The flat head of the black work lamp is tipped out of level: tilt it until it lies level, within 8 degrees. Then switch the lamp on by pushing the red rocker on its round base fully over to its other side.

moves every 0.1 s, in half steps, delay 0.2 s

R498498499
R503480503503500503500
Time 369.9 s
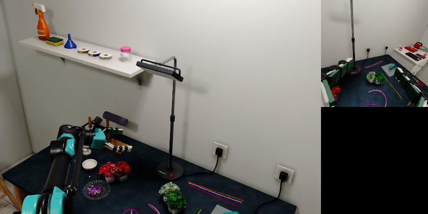C529 R465695535587530539540504409116

R509454510509500510472
R514430514515502516500
R516416515519502522460
R516412515523502524460
R514418514525502524460
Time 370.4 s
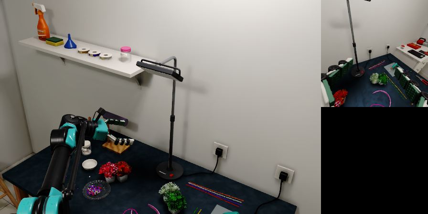C529 R467684537584535541538515409116

R513424516525502524460
R513428516525502524460
R512432513525502524460
R512434513525500524460
R514434514525500524466
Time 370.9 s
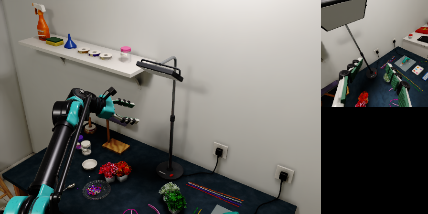C529 R472663542575546549529544415064

R513434516525502524460
R513436516524502526473
R513436516524502526500
R514434518525502524500
R514434520525502524500
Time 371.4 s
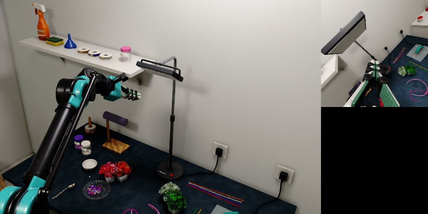C529 R476646546563551559513567427000

R517434522525502524500
R520432525527502525500
R525428531527502525500
R527424536525502524500
R533426549521502523500
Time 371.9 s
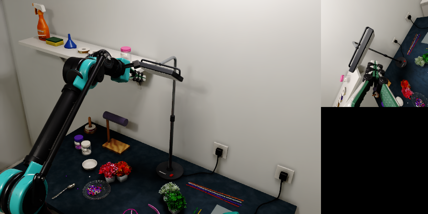C529 R481628553551550569492583445000

R541434561519502518500
R542454559513502511500
R533476549
R519490533
hold
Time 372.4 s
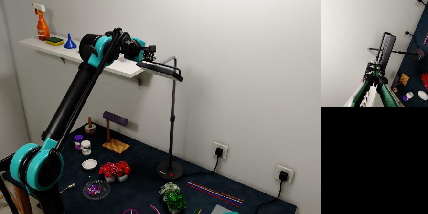C529 R491612567544548576476588459000

hold
hold
hold
hold
R497496497
hold
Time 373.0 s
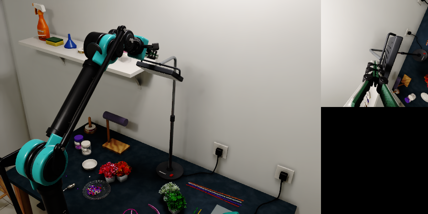C529 R493611570544547576476588459000

hold
R498500499
R502516505
R505530508
R504532506
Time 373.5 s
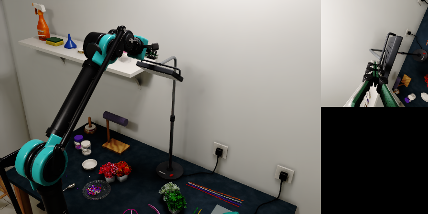C529 R492612570544547576477588459000

R500526500
R496520494
R494516489
R492514488500498500500
R492516488
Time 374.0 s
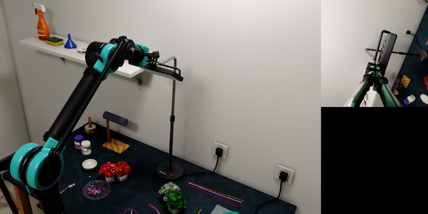C529 R493619570544547576477588460000

R492516488
R492516488
R494518489
R493516491
R496508494
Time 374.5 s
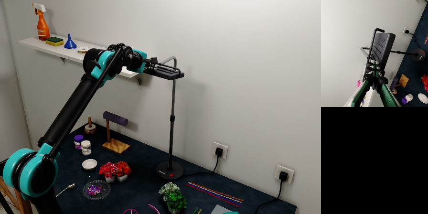C529 R491624567544546577477589460000

hold
R498500499
hold
R497496497
R486488480
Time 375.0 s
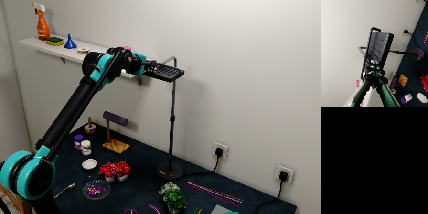C529 R491626566544547577477588459000

R474482460
R468496449
R468522449499500502500
R471554457494502504500
R478580468490502505500
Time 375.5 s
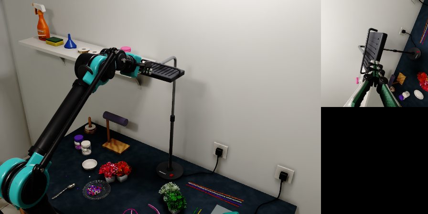C529 R485626558544547577477588459000

R487596482486500508500
R495606490483500511500
R501608498480500512500
R504608501478502513500
R508608507475502514500
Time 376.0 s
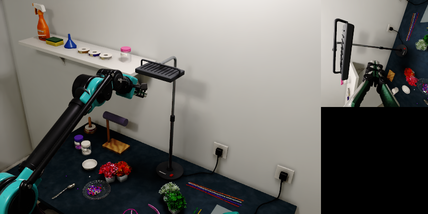C529 R482651552541557571471582450000

R513606511475500514500
R518604515475500514500
R521602519475502516500
R523600524475502516500
R524600526475502514500
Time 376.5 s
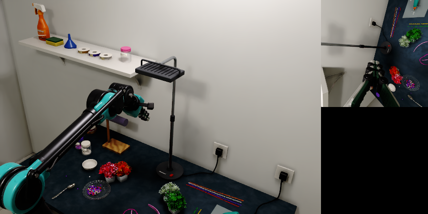C529 R485681555533576556461565435000

R527598530478502513500
R531596531478502513500
R530596533478500513500
R531594536480500512500
R531592537484502509500
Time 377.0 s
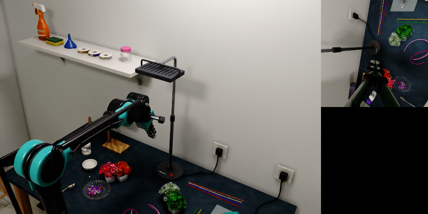C529 R493709563523590538453545424000

R533592538486502508500
R533592538
R532592540497500501500
R530592539
R530592539
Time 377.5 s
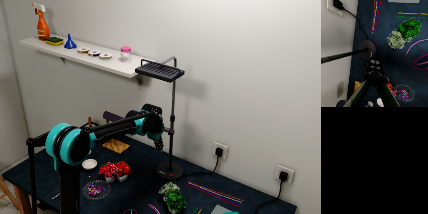C529 R502736574517595528449532420000

R529592541
R527592540
R526590538
R523586535
R519570529
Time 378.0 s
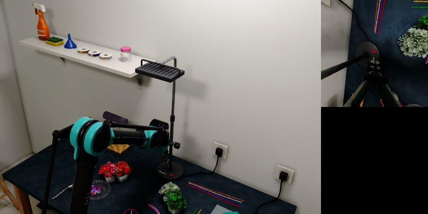C529 R511763585517595527449532420000

R512548520
R505524510
hold
hold
hold
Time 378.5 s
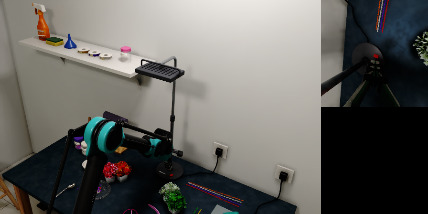C529 R515777591517595527449532420000

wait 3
R501494498
hold
hold
R498498499
hold
R504508501
R512526507
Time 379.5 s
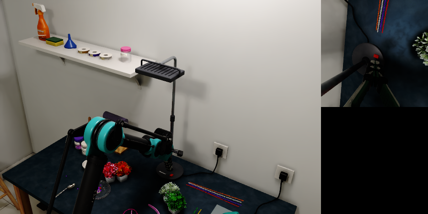C529 R515777591517595527449532420000

R516540508
R512542507
R507534503
R503522499
R499514497
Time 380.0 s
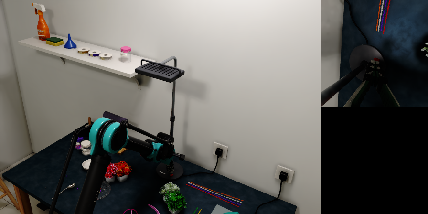C529 R518785593517595527449532420000

R498512499
R498510499
hold
hold
R495474492
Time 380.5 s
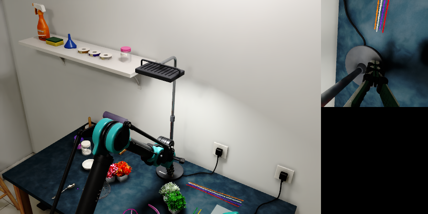C529 R518790593517595528449532420000

R489442483498498499540
R482418469500498500540
R474408460500500500540
R469406452500500500540
R465410446500500500540
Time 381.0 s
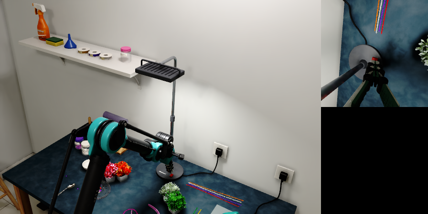C529 R516780590517595527450532419000

R464414443500500500540
R464420443500500500540
R471436453500500500540
R479454466500500500540
R487476482500500500540
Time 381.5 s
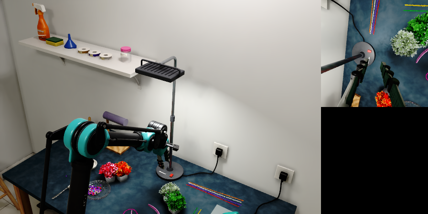C529 R507756576517595527450532419045

R494490493500500500540
R499498497500500500528
hold
hold
hold
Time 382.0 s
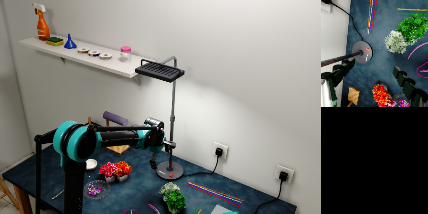C529 R504750571517595527450532419115

hold
hold
hold
hold
hold
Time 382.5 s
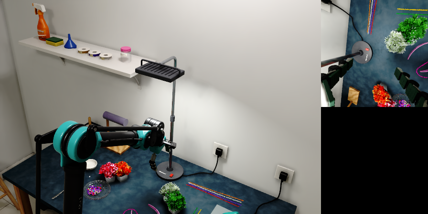C529 R504750571517595527450532419116

hold
hold
R498496499
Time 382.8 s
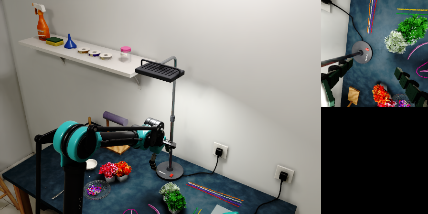C529 R504750571517595527450532419116

done
